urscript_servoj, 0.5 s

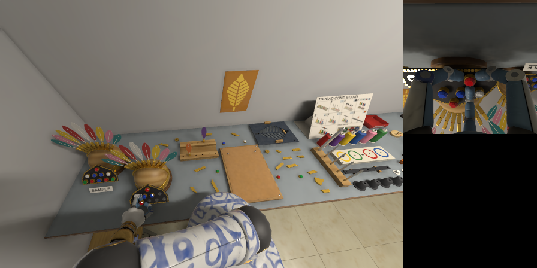R joints -104 50 -14 113 -67 46 94, 245 413 891, 79 1 -61, 30 87 40, 24, tips 0 -20 132, 18 9 132, -17 10 132. Torso joints 586. Base. Camera 18 143 1609, 67 -7 -74, -11 -99 0
servoj([-1.8145, 0.8675, -0.2496, 1.9798, -1.1659, 0.7999, 1.6424])
rq_move(212)
set_thumb([0.000, -0.020, 0.132])
set_index([0.018, 0.009, 0.132])
set_middle([-0.017, 0.010, 0.132])
set_torso([0.586])
set_base([0.000, 0.000, 0.0000])

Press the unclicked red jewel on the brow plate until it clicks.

servoj([-1.8220, 0.8596, -0.2434, 1.9824, -1.1561, 0.8105, 1.6395])
set_thumb([0.000, -0.021, 0.132])
set_index([0.018, 0.010, 0.132])
set_base([0.000, 0.000, -0.0002])
